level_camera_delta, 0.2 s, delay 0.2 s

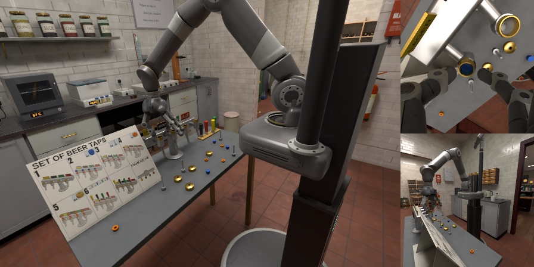R -224 368 845, 0 100 0, 100 0 -3, 31, tips 0 -29 176, 30 111 168, 0 26 178, -30 111 168. Base. Camera 1392, -3 42 91, 100 6 0

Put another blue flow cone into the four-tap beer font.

R530489494500500500501t500500500i500508494m500501500r500508494 B500500500
